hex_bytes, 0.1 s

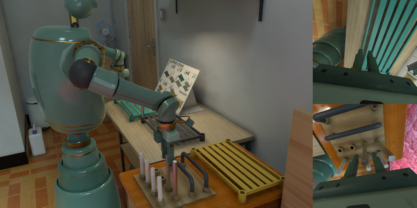R 15 565 933, -1 100 0, 39 0 -92, 38. L -249 559 1777, 1 100 0, 92 -1 38, 14. Base. Camera 714, -2 35 94, 100 5 0

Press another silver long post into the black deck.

7FF804847800800800A80800800800800800800DF8800800800
